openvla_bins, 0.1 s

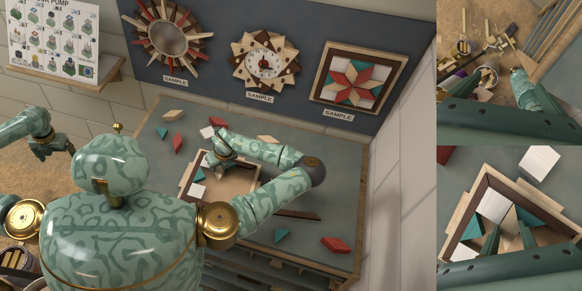R 3 81 1286, -10 46 88, 89 -36 29, 38. L -570 47 1201, -1 61 79, 100 2 -1, 110. Base. Camera 1136, 1 -61 -79

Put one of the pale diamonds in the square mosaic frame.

128 128 128 128 128 128 122 128 128 128 128 128 128 255 128 128 128
